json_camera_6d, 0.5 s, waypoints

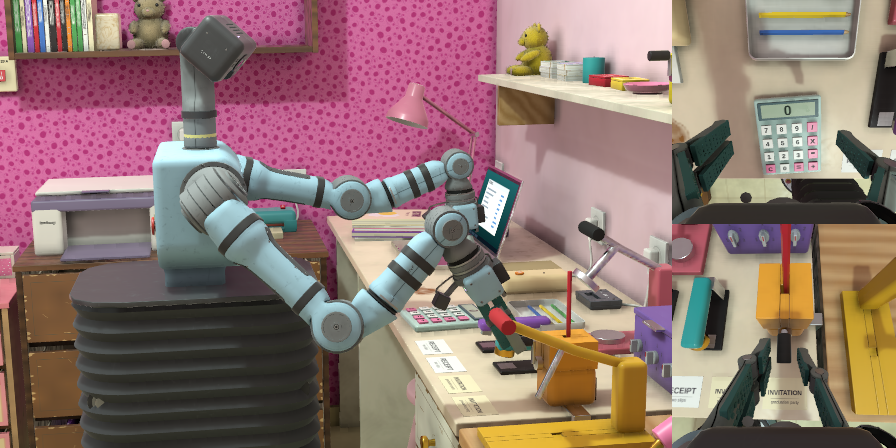R 299 194 1779, 51 82 25, 13 21 -97, 33. L 285 97 2284, 12 97 21, 12 19 -97, 120. Camera 657, -2 -98 -19
{"right": {"position": [0.299, 0.194, 1.779], "rotation": [0.849, -0.528, -0.003, 0.130, 0.214, -0.968], "gripper": 0.033}, "left": {"position": [0.285, 0.097, 2.284], "rotation": [0.985, -0.142, 0.096, 0.123, 0.192, -0.974], "gripper": 0.120}}

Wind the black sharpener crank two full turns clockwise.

{"right": {"position": [0.275, 0.166, 1.766], "rotation": [0.747, -0.663, -0.037, 0.119, 0.188, -0.975], "gripper": 0.043}, "left": {"position": [0.285, 0.097, 2.284], "rotation": [0.985, -0.142, 0.096, 0.123, 0.192, -0.974], "gripper": 0.120}}
